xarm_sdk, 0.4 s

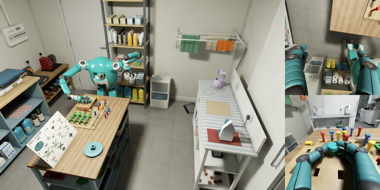R 563 -9 916, -3 98 -19, 100 3 -1, 21, tips 0 -20 145, 12 18 146, -12 19 147. L 321 420 1130, 0 0 -100, 0 -100 0, 126, tips 0 75 145, 12 -74 147, -12 -74 147. Base. Camera 2187 829 2201, -81 -10 -58, -11 99 -2
right.set_servo_cartesian([563.0, -9.0, 915.9, -177.4, -78.9, 89.3])
right.set_gripper_position(143)
right.move_thumb(0.0, -19.9, 145.2)
right.move_index(11.5, 18.2, 146.1)
right.move_middle(-11.5, 18.8, 146.7)
left.set_servo_cartesian([320.5, 420.4, 1129.8, 180.0, -0.1, -0.1])
left.set_gripper_position(850)
left.move_thumb(0.0, 75.1, 145.5)
left.move_index(11.5, -74.1, 146.5)
left.move_middle(-11.5, -74.1, 146.5)
base.move(0.0, 0.0, 0.0)

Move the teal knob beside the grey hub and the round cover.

right.set_servo_cartesian([562.1, -9.1, 911.7, -177.3, -79.1, 89.2])
right.set_gripper_position(43)
right.move_thumb(0.0, -10.9, 142.2)
right.move_index(11.5, 13.2, 145.0)
right.move_middle(-11.5, 9.9, 143.8)
base.move(0.0, 0.1, 0.0)
